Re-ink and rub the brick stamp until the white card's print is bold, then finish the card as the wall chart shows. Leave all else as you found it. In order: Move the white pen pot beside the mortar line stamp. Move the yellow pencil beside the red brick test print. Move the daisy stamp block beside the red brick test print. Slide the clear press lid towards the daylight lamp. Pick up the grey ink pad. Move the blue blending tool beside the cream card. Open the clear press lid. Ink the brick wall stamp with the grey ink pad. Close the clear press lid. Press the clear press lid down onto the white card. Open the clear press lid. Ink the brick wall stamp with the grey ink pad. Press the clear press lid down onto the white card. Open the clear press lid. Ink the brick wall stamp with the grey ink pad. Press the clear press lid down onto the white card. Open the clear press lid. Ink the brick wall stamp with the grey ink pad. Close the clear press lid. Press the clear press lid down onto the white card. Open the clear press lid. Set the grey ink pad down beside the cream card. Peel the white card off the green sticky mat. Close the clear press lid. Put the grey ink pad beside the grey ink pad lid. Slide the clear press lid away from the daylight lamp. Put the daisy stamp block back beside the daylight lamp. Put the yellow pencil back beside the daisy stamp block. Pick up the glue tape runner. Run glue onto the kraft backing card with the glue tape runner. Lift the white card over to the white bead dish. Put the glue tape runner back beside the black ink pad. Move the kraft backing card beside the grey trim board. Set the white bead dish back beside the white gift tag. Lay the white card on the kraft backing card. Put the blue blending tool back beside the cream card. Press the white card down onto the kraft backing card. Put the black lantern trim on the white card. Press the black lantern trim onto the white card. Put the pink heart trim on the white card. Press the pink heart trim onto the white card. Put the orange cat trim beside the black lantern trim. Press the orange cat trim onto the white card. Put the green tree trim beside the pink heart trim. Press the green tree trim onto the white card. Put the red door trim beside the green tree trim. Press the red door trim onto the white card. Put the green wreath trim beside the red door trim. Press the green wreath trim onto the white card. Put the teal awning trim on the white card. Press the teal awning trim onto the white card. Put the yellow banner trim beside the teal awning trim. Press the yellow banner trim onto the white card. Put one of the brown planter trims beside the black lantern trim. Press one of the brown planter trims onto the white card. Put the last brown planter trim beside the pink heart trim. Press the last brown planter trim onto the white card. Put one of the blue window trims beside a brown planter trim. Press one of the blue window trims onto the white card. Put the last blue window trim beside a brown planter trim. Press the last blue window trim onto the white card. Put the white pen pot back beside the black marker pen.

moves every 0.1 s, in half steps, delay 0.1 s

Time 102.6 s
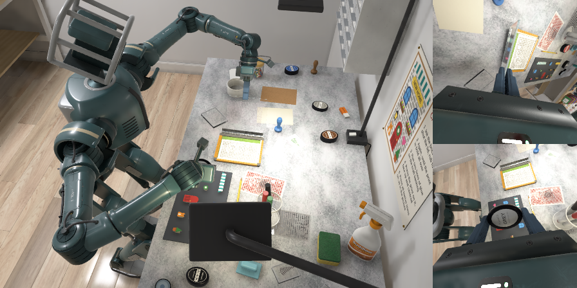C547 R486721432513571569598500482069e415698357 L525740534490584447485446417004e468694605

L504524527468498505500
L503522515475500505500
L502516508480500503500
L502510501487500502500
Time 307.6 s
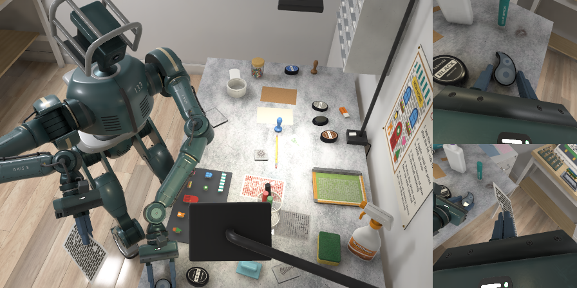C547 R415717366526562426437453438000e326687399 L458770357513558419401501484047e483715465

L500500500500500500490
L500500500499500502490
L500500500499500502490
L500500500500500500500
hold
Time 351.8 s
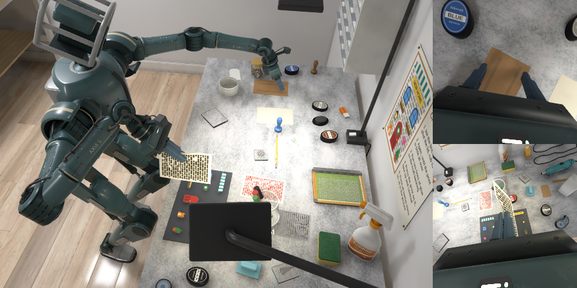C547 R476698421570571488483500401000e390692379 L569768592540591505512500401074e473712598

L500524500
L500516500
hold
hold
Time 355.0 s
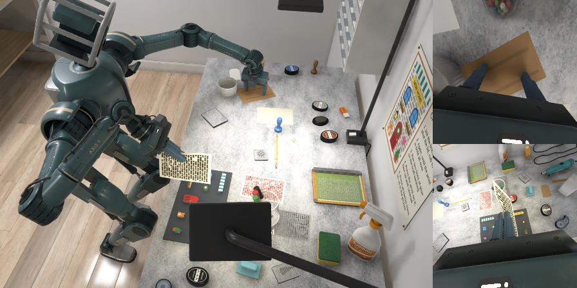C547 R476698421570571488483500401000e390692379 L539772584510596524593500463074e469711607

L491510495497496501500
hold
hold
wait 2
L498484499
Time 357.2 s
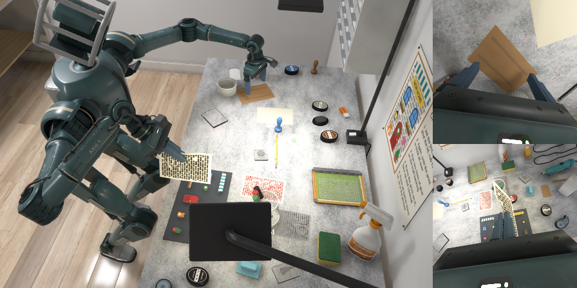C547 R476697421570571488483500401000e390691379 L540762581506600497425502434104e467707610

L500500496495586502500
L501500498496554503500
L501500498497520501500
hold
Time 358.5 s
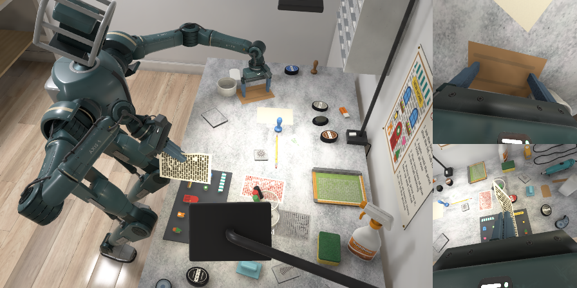C547 R476698421570571488483500401000e390691379 L540772580502600492405500470104e468712608

L500514500
hold
hold
L501514498500494500500
L504516497500486500500
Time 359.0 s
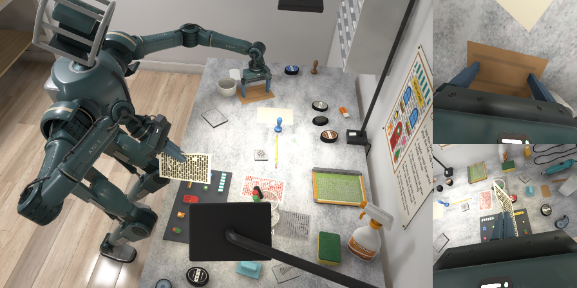C547 R476698421570570488483500401000e390691379 L540772580502600492405500470104e468712608

L506516494500476500500
L506516492500470500500
L505516491500468500500
L500516491498468499500
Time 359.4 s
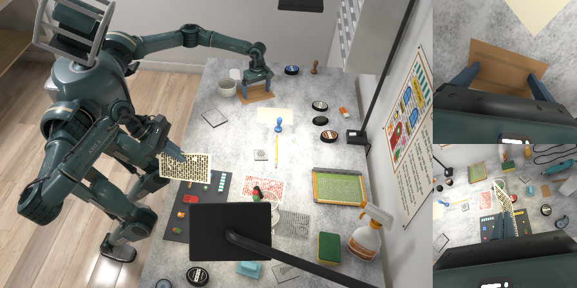C547 R475697421570570488483500401000e390691379 L541772579503600493411500454104e469712607

L496516491498468499500
L492516489500468500500
L488516489500468500500
L482516486499470502500
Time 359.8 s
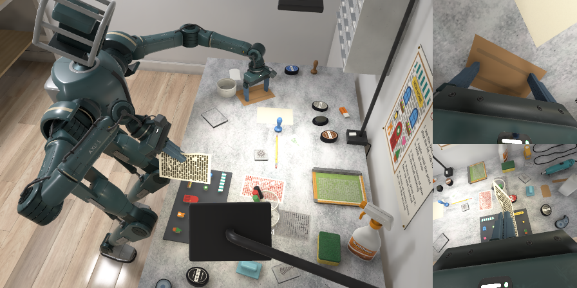C547 R476697421570570488483500401000e390691379 L540772578505600494424500435103e468712608

L478516486499472502500
L477516483499472502500e490500515
L479516489499478502500e493498512
L484516492499486502500
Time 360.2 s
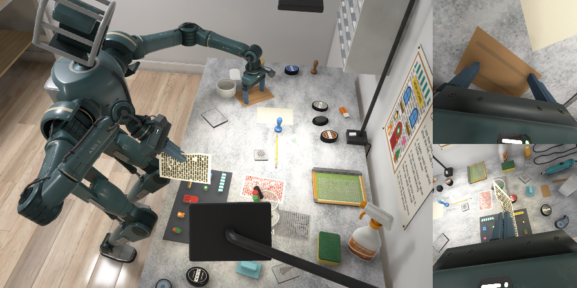C547 R476698421570571488483500401000e390692379 L537772575507600494438500422103e466711611

hold
hold
hold
hold
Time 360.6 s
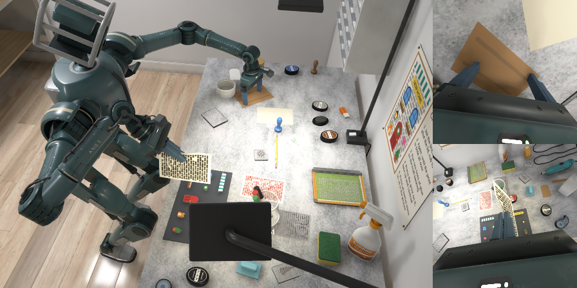C547 R476697421570570488483500401000e390692379 L536772574507600494441500420104e466711612

L496500498
L498486499501494503506
L503476504499480502500
L503476506499464502500
L504486509500448504500
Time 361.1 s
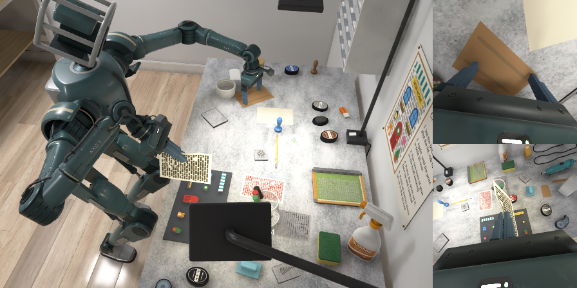C547 R476698421570571488483500401000e390692379 L536769575507600495448499414110e466710611

L502494508501436507500
L502498508502430505500
L502500508502430505500
L502500510502430505500
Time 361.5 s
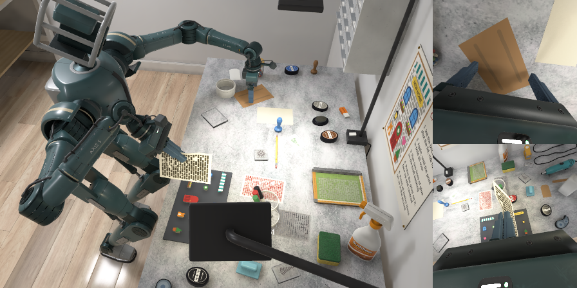C547 R476697421570571488483500401000e390692379 L537768576504600498492499400110e467709610

L502500510502432505500
L502504508500440504500
L502508505500452504500
L501506503501472503500
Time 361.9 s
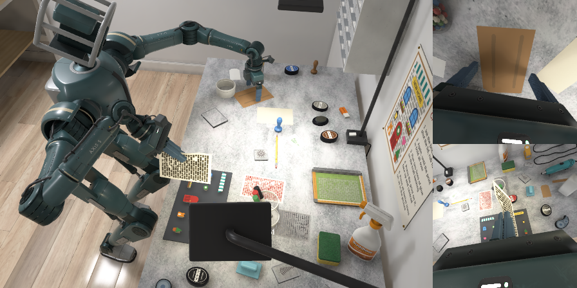C547 R476697421570571488483500401000e390692379 L537768578501600500538500408110e468710608

hold
L499500502
hold
hold
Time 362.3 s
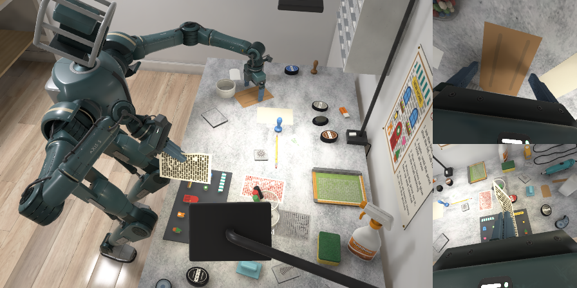C547 R476697421570571488483500401000e390692379 L537769579500600500545500411110e468710608

hold
L500506500
L500514500
L500516500
L500512500498502499500
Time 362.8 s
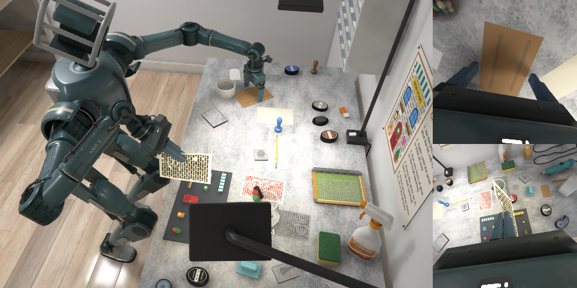C547 R476698421570571488483500401000e390692379 L537770579500600500545500411110e468711608

L500510500
L500508500500500500500
L500508500
L500506500
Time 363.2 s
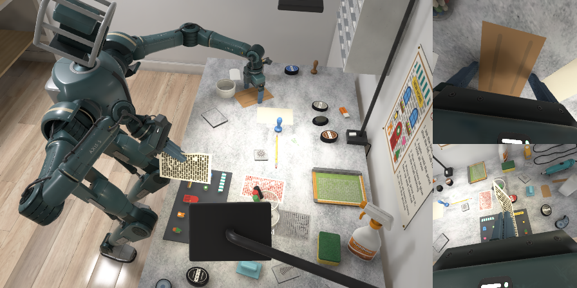C547 R476698421570571488483500401000e390692379 L537772579500600500545500411110e468711608

hold
hold
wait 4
L500506500500500500497
hold
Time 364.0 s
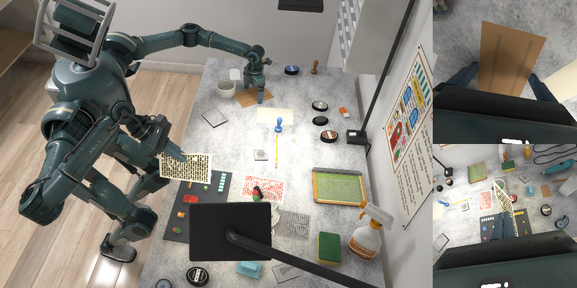C547 R476698421570571488483500401000e390692379 L537772579500600500545500411108e468711608

L500506500500500500497
hold
hold
hold
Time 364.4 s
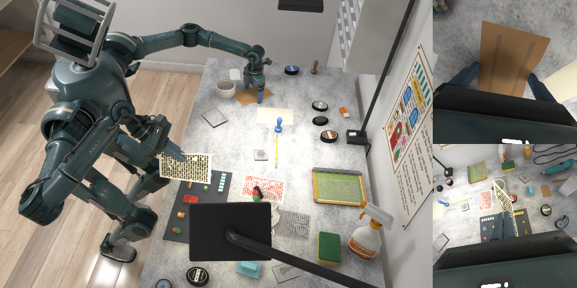C547 R476697421570571488483500401000e390692379 L537772579500600501545501411105e468711607

hold
hold
L500506500500500500497
hold
hold
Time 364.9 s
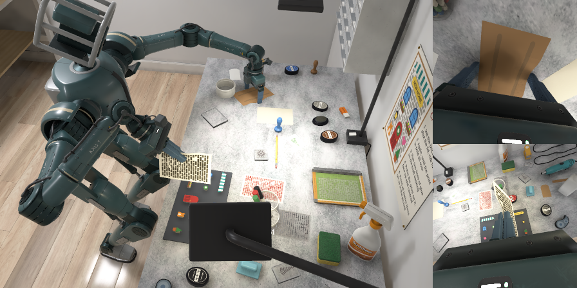C547 R476697421570571488483500401000e390692379 L537772579500600501545501411103e468711607

hold
hold
hold
L507498499
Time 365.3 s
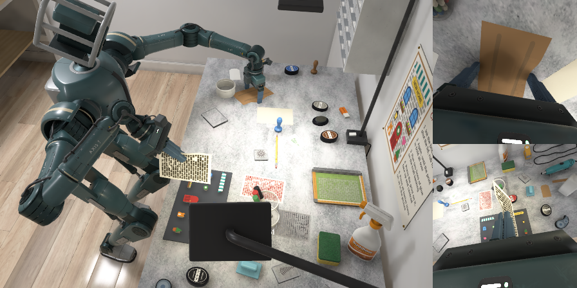C547 R476697421570571488483500401000e390692379 L537772579500600501545501411103e469711607

L514490499
L521480495
L520474492
L517468493
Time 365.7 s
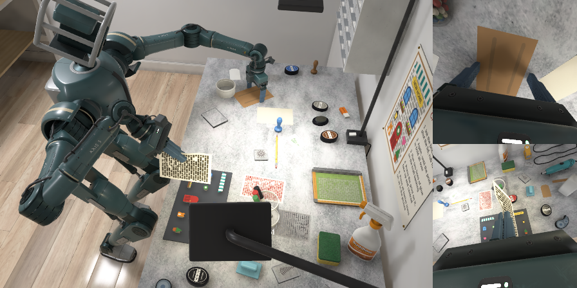C547 R476698421570571488483500401000e390692379 L541769578500600501545501411102e471710604

L513468493
L507478495
hold
hold
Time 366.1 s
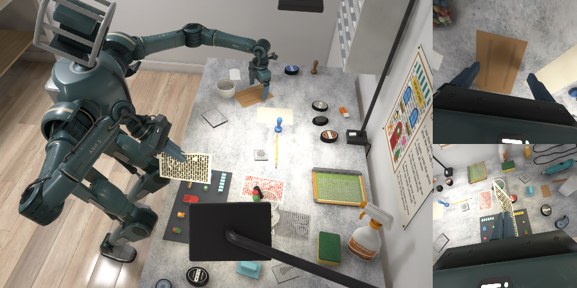C547 R476698421570571488483500401000e390692379 L542764577500600501545501411102e472708601

hold
L483510502500498500508
L469520504
L464524504497496501500
L468524501
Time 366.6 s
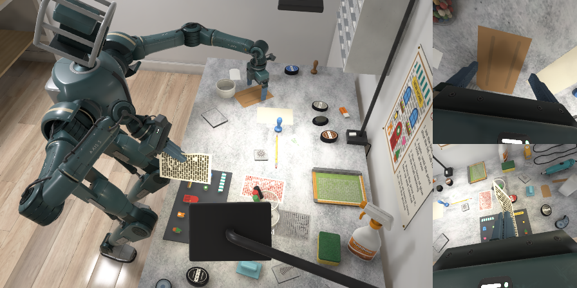C547 R476697421570571488483500401000e390692379 L538767577500600501546500411110e469710607

L479522500
L491520500
L497514501
L499510502
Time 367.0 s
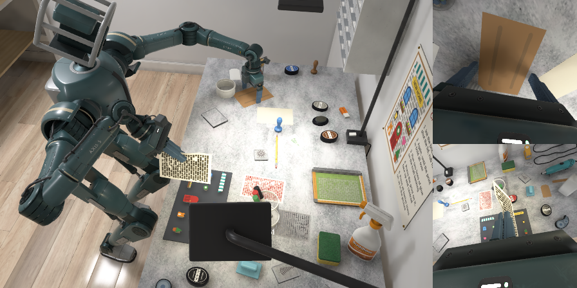C547 R476698421570571488483500401000e390692379 L535771577500600500547500412110e467711610

L502508501
L500508500e504492497
L500506500e500496500
L500508500500500500500e500502500
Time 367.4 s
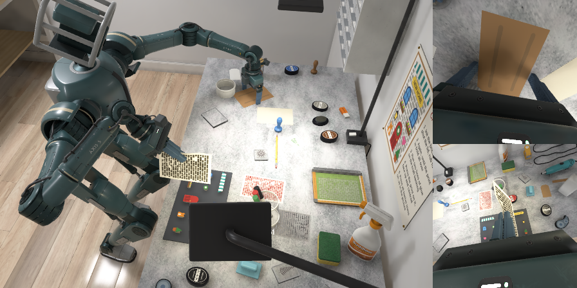C547 R476697421570571488483500401000e390692379 L535772577500600500547500412110e467711609

hold
hold
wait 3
L500510500500500500496
hold
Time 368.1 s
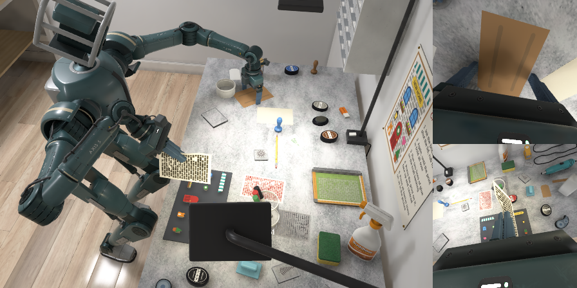C547 R476698421570571488483500401000e390692379 L535772577500600500547500412110e467711609

hold
L500510500500500500496
hold
L500510500500500500496
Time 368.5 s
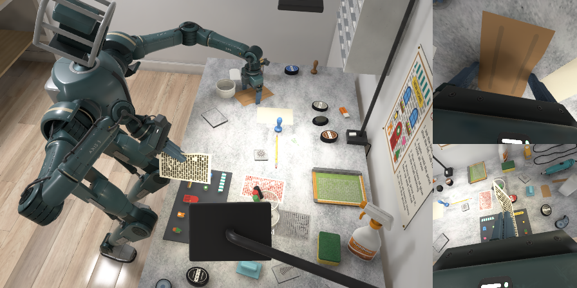C547 R476697421570571488483500401000e390692379 L535772577500600500547500412105e467711609

hold
L500510500500500500497
hold
L500510500500500500496
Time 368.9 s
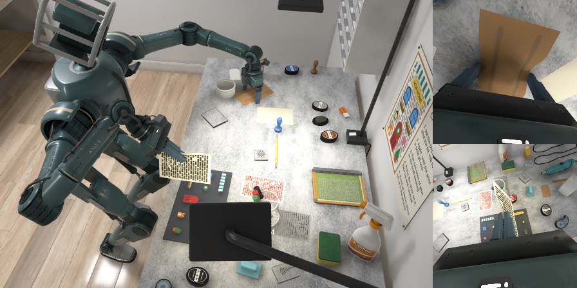C547 R476697421570571488483500401000e390692379 L535772577500600500547500412100e467711609

hold
L500510500500500500496
hold
hold
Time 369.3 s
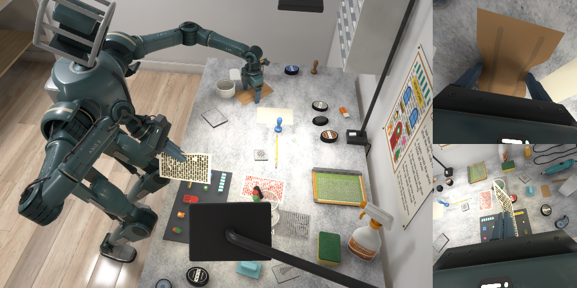C547 R476697421570571488483500401000e390692379 L535772577500600500547500412093e467711609

hold
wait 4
L499510497500490500500
L500510496500480500500
L499510493499476502500
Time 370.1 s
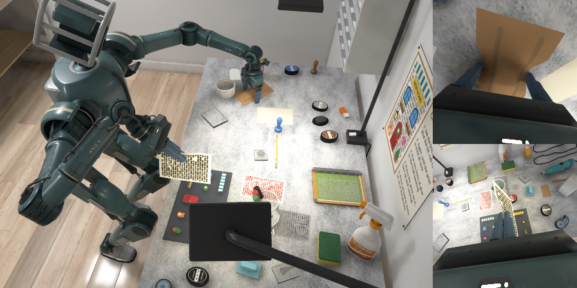C547 R476697421570571488483500401000e390692379 L535772577500600500550500414092e468711609

L498510492499478502500
L497510489500478500500
L496510491500482500500
L498512492
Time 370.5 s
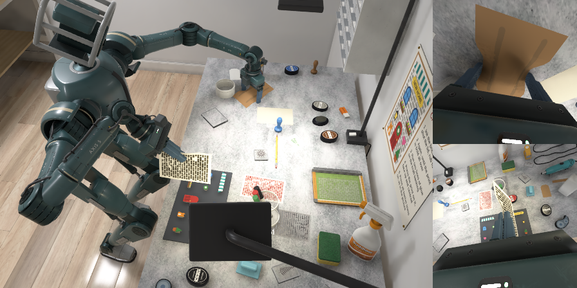C547 R476697421570571488483500401000e390692379 L534772576500600500563500423092e467711609

L500502500499502502500
hold
L499502502500502500500
hold
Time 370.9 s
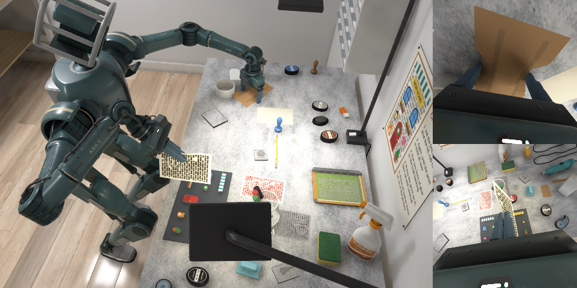C547 R476698421570571488483500401000e390692379 L534772576500600500563500422092e468711609

L500502500
hold
L501506498500498500500
L500510496500496500500
